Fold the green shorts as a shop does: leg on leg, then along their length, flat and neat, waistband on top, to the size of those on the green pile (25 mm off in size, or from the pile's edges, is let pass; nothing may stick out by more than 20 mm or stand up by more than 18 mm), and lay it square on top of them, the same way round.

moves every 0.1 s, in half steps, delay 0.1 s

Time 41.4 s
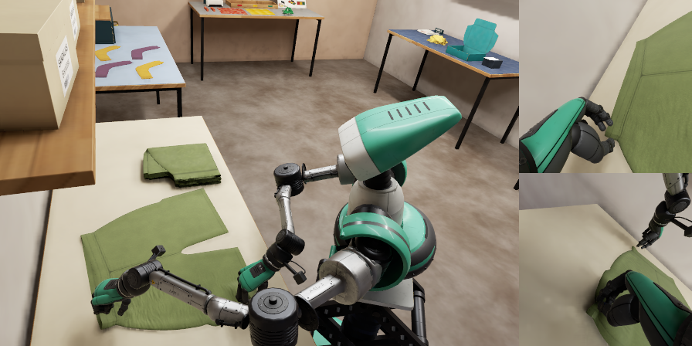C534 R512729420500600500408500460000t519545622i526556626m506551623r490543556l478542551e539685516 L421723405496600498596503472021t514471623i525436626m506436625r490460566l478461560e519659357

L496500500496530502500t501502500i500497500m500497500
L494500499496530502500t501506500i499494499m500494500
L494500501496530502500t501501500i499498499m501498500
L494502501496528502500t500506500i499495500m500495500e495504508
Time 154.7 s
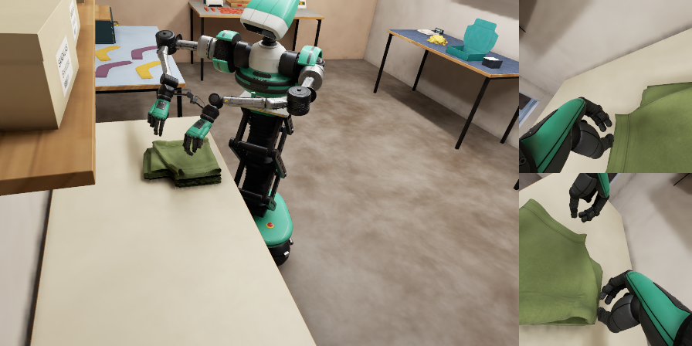C534 R403703614481598500494498400012t515536623i524563625m506562625r490540565l479539559e391636718 L444701576494600495557507582012t515464623i523437625m506438625r490460566l479461559e547646599

R502496503496506495500t500501500i500499500m500498500 L488504474502514496500t500496499i500502500m500503499r500500499l500500499
R501498502496504495500t501507498i499496499m500495499r500500498l500500499 L487506477502514496500t500501500i500501500m500501500r500500501l500500501
R501498502495504496500t499500500i500499500m500499500r500500501l500499500 L489506478505514496500i500502500
R500498503495504496500t500503500i500498500m500499500r500500499l500500499 L491506482503512498500r500500501l500500501
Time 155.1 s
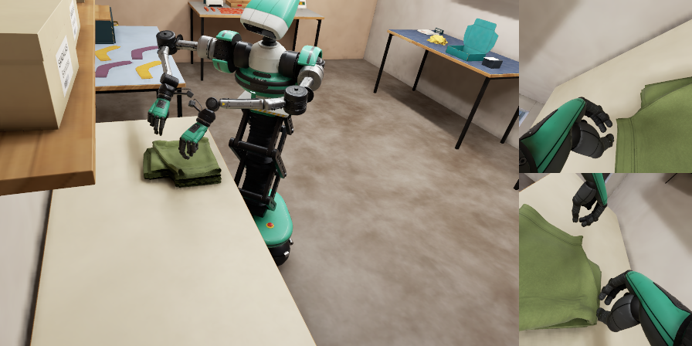C534 R404702614485599497490496401010t516536623i523561625m506560625r490540566l479539559e392636720 L442702571498600498566503575009t515463623i523438625m506440624r490460565l479461559e544646600

R501498502t499495502i501501501m500502501r500500501l500500501 L492504486502510499500i500501500
R501498502499502498500 L496502491
hold
Rt500498500 L500498500500500500500
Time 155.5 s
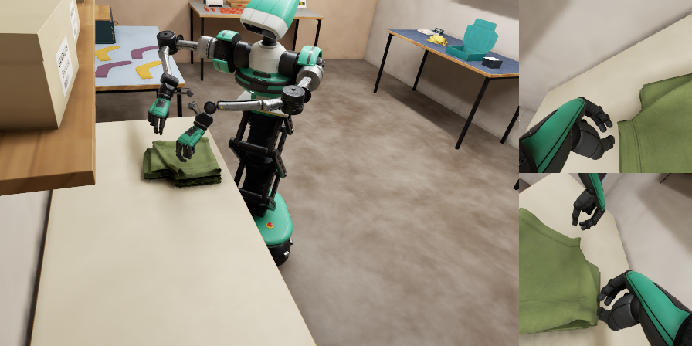C534 R404702615487599495487493401010t515535624i524561625m506560625r490540566l478539559e392637721 L440703567500600500571500570012t515467624i523439625m506440625r490460566l478461560e542647601

hold
hold
R500504500500500497500 L498504501500504500500
R501510502502500496500 L495508504500508500500
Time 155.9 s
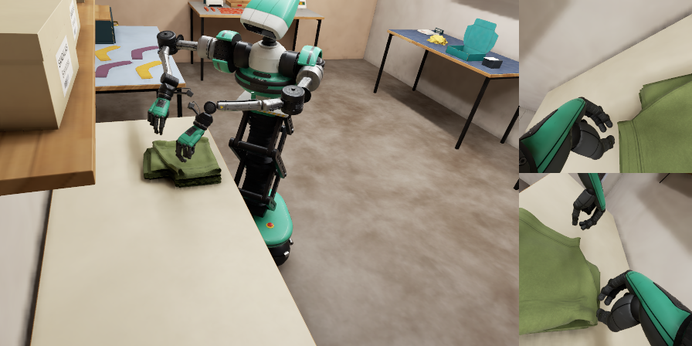C534 R404702615487599495487493401012t515533624i524561625m506560625r490540566l478539560e392637721 L440703567500600500571500570012t515467624i524439625m506440625r490460566l478461560e542647601

R501514502502500496500 L494512505500512500500
R501514502501500494500 L494514505500514500500
R501516502502500493500 L494516505500514500500
R502518503502500493500 L494516505500514500500
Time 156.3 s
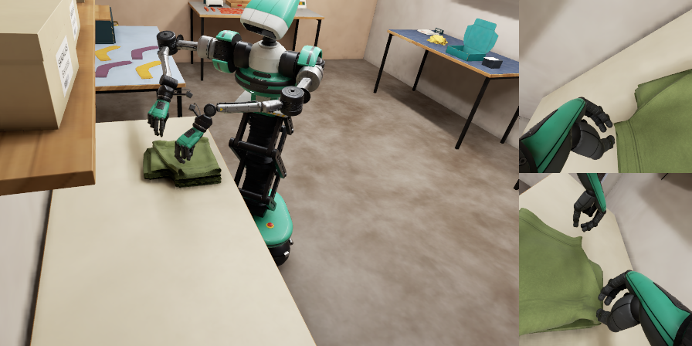C534 R404705615490599496487495401012t515533624i524561625m506560625r490540566l478539560e392637721 L439706568500600500577500564012t515467624i524439625m506440625r490460566l478461560e541648601

R502520503502500493500 L494516505500514500500
R500520503502500493500 L494518502500512500500
R500520503 L494520502500510500500
R501520502502500496500 L494522502500508500500
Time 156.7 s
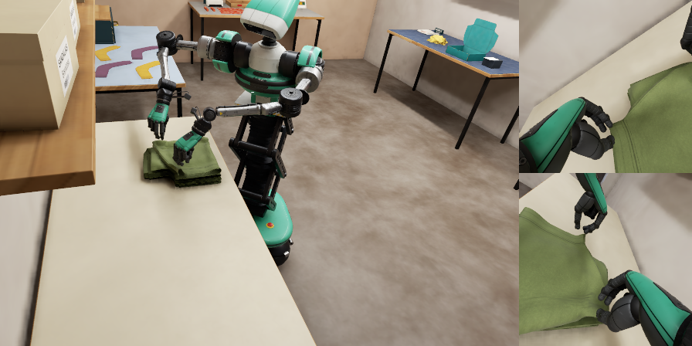C534 R405709616496600498487498401012t515533624i524561625m506560625r490540566l478539560e392637720 L437709569500600500583500556012t515467624i524439625m506440625r490460566l478461560e540651602

R501518502502500496500 L494522499
R500518503 L496522498500504500500
R500516503500500497500 L495520496e489502506
R500514503500500497500 L495520496500502500500
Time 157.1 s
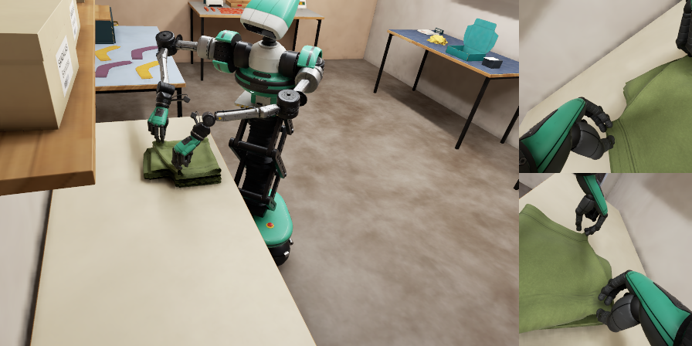C534 R405713616498600499487499401012t515533624i524561625m506560625r490540566l478539560e392637719 L436714569500600500585500552012t515467624i524439625m506440625r490460566l478461560e538653604

R500514503500500497500 L496518498
R498514501 L498518497500502500500
R498512501 L496516498
R500510503 L496516498
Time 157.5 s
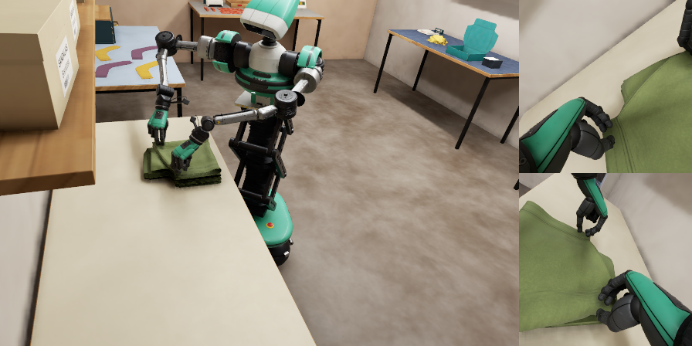C534 R404716616500600500487499401012t515533624i524561625m506560625r490540566l478539560e391637718 L435718568500600500586500551012t515467624i524439625m506440625r490460566l478461560e536654605

R500506503 L496512498
R498504501 L498510497
R500504500502500499500
Lt500500501
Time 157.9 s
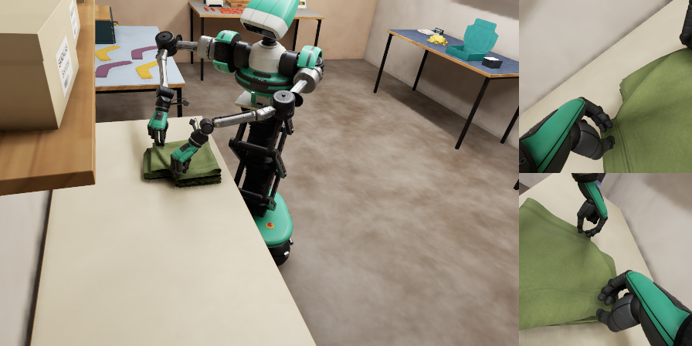C534 R404718617500600499487499401012t515533624i524561625m506560625r490540566l478539560e391637718 L434721568500600500586500551012t515467624i523441625m506440625r490460566l478461560e534656606

Lt500499501m500498501
hold
Li501498501
Ri499500500
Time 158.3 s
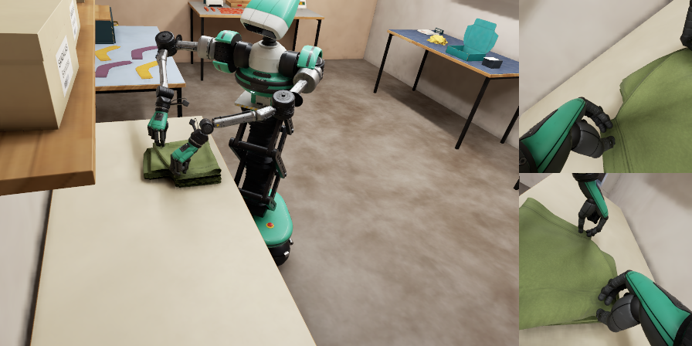C534 R404718617500600500487500401012t515533624i524561625m506560625r490540566l478539560e391637717 L434721568500600500586500551012t515467625i523441625m506440625r490460566l478461560e534656607

Lt500499499i501497500m500498501
R498502497 Li500497500
Ri500499500 Li500497501m500497501
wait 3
R499502498i501500500 Lt499499500
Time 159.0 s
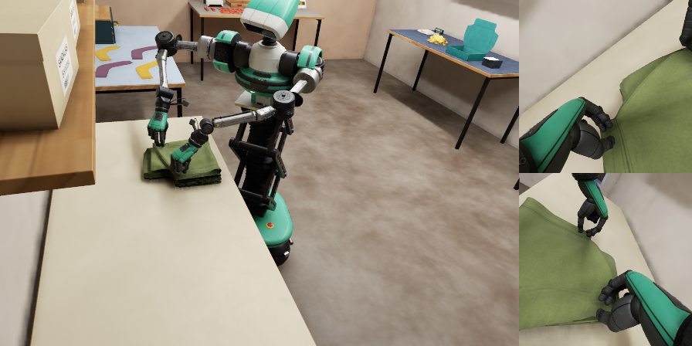C534 R404718617500600500487500401012t515533624i523560625m506560625r490540566l478539560e391637717 L434721568500600500586500551013t515467624i524440625m506439625r490460566l478461560e534656606

R499506498 L499508498
R498506501i501501500
R498506501i500501500 L499508498m501498502
R500506500 L499510498
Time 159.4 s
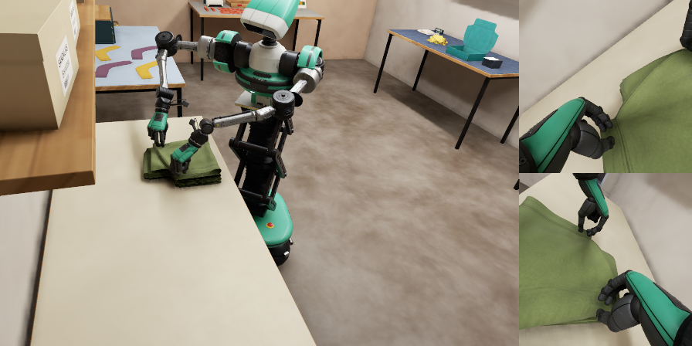C534 R404719617500600500487500401012t515533624i524560625m506560625r490540566l478539560e391637717 L434721568500600500586500551013t515468625i523440625m506439625r490460566l478461560e534656607

R499508498m500501500 Lt500498500i501497501
R499508498 L499512498
R499506498 Li501496501
Lt500497499m500497501
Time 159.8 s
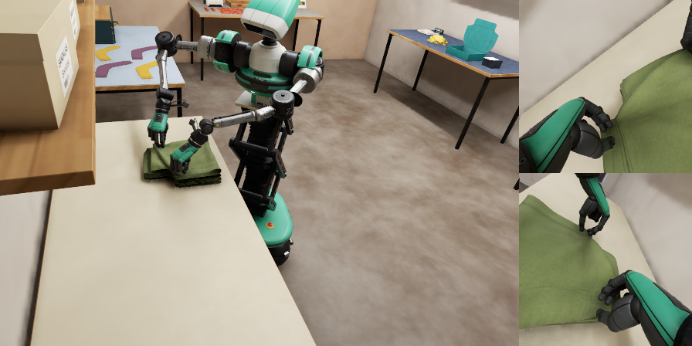C534 R404720617500600500487500401012t515533624i524560625m506560625r490540566l478539560e391637717 L433721568500600500586500551013t515468625i524440625m507440626r490460566l478461560e533656607

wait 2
Ri500501500m500501501
L500510500
R497500500 L500506500t501498499m500496501
R497494500 L499500498i500496501
R499490498m500502501 L499492498
R499484498500502500500 L500484500t501499500i500497500
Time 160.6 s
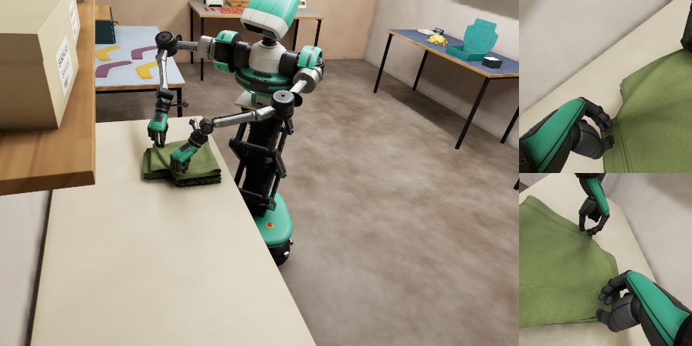C534 R404720617500600500487500401013t515533624i524561625m506560625r490540566l478539560e391638717 L434721568500600500586500551012t515466624i524439626m506439625r490460566l478461560e533656607

R500480500 L503478500
R502478499m500499499 L503474500t500501501i500502500m500502500
R502476499500502500500i500499500m500499499 L503474500i500503500m500503499
R502474496 L504474502
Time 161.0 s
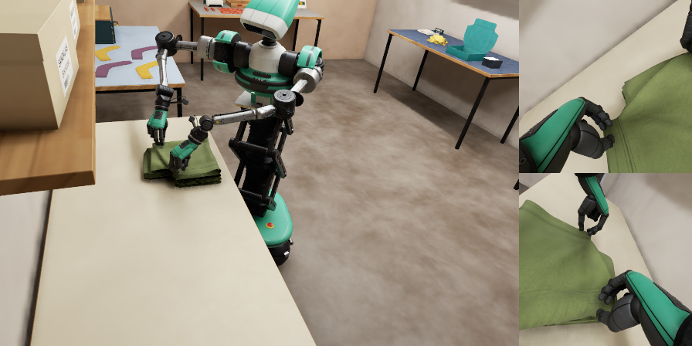C534 R404717617500600500486500401013t515533624i524561625m506562626r490540566l478539560e392637719 L434717568500600500586500551014t516465624i524436626m506436626r490460566l478461560e535654605

R501474492500502500500 L510474503t500501500
R503474488 L514474505500498500500
R505476486500502500500 L518476507
R503478485 L518478507
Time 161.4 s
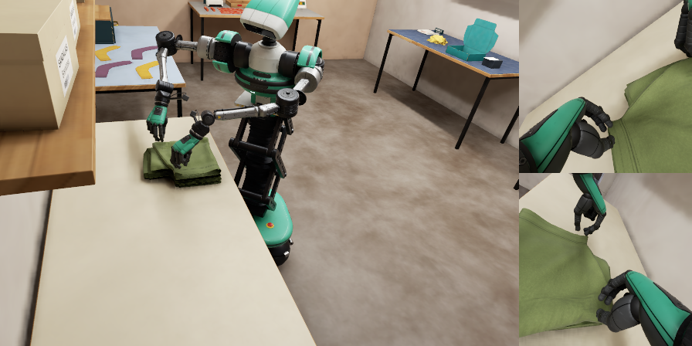C534 R404710615500600500484500401012t515533624i524560625m506561625r490540566l478539560e392637719 L436711568500600500586500551013t515467624i524439626m506439625r490460566l478461560e538652603

R502482486 L518480504500498500500e520484487
R502486489 L512486503
hold
hold
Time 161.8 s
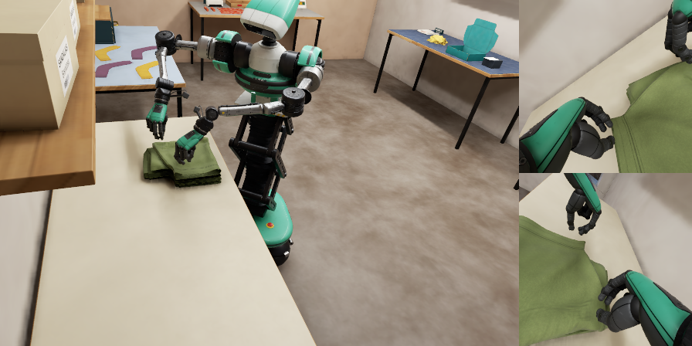C534 R405706612500600500484500401012t515533624i524560625m506561625r490540566l478539560e391636716 L439707569500600500585500552013t515467624i524439626m506439625r490460566l478461560e543649601

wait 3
R501500502
hold
hold
R502498496i500501500 L508498504
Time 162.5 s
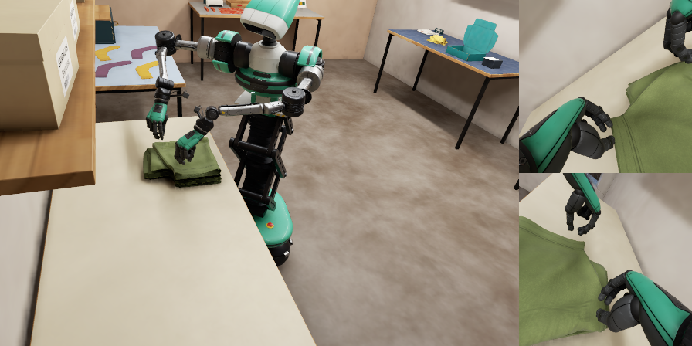C534 R405706612500600500484500401012t515533624i524560625m506561625r490540566l478539560e391636716 L439707569500600500585500552013t515467624i524439626m506439625r490460566l478461560e543649601

R504498492500498500500t500499500i500502500m500501500 L516496508
R504500489500494500500 L522496509
R505500486500494500500t500498500i500502500m500502500 L524498509
R506498485500494500500 L526498508
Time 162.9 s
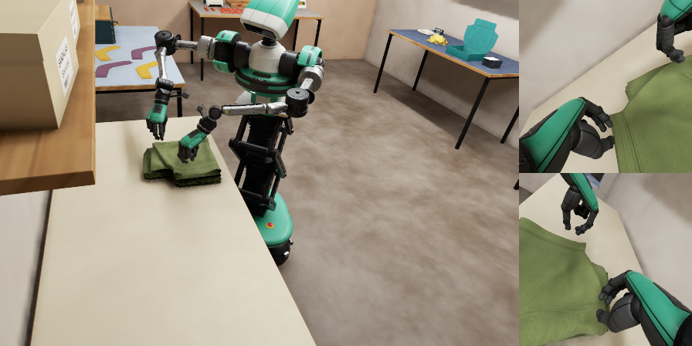C534 R406706610500600500486500401015t515532624i524562625m506562625r490540566l478539560e391636715 L443707571500600500585500552013t515467624i524439626m506439625r490460566l478461560e546649599

R505498484500494500500t500498500i500502500m500502500 L527498509
R505500484500492500500 L530498513
R505500484500492500500t500497500i500502500m500502500 L532498513
R507498482498492501500 L534498512
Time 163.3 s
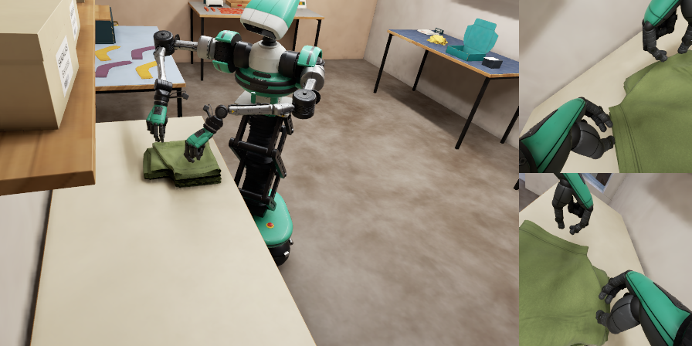C534 R407706607500600500491500400019t515530624i524564625m506564625r490540566l478539560e390635711 L449706573500600500585500552013t515467624i524439626m506439625r490460566l478461560e553649598

R505498481498492501500t500497500i500502500m500503500 L534500512
R505500481500492500500m500502500 L535502513
R505504481500490500500t501498500i500503500m500503500 L537504515i500501499
R507508480500490500500 L539508515500502500500t500499500m500501500
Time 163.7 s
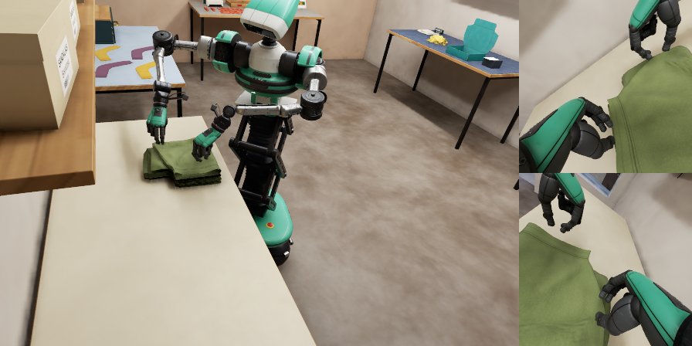C534 R408706603500600500498500400024t514527624i524566625m506566625r490540566l478539560e390634707 L456707576500600500585500552013t515467624i524439626m506439625r490460566l478461560e561649596

R509512478500490500500t500497500i500503500m500502500 L539514515t499500500i500501500m499500500e539498498
R507518480500490500500t500498500 L538520514t500496499i499503500m500502499r500500499l501500499
R505520484500490500500t500498500i500502500m500502500 L531522511502502499500t500499500i500500501m500501500l501500500
R502520489 L522522509
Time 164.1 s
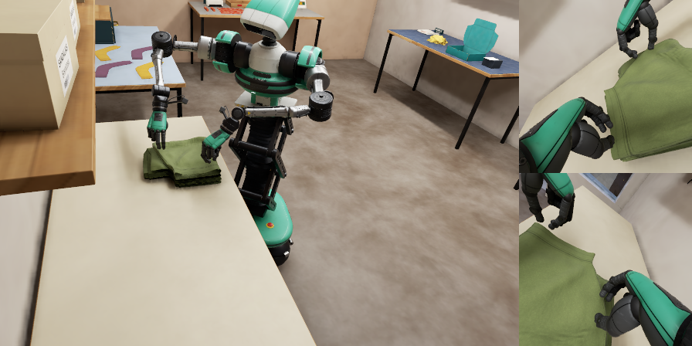C534 R409710598500600500506500400029t515525624i524569625m506569625r490540566l478539560e390633701 L465710579500600500586500551010t515465624i523441625m506440625r490460566l479461559e570649596

R501518492 L515520506i500499500
R499518496 L508520504t500501500
R499516498 L504520502
R500516500500498500500 L503518500
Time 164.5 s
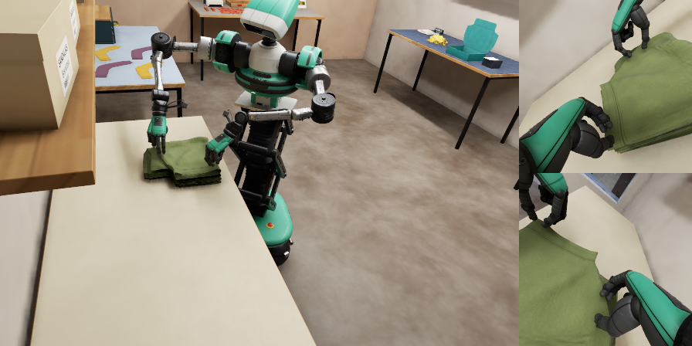C534 R409714597500600500507500400031t515524624i524570625m506570625r490540566l478539560e391634697 L467714580500600500586500551010t515466624i523441625m506441625r490460566l479461560e573651597

R500516500 L503516500
R500516500 L503516500
R500514500 L500516500
R500512500 L500514500
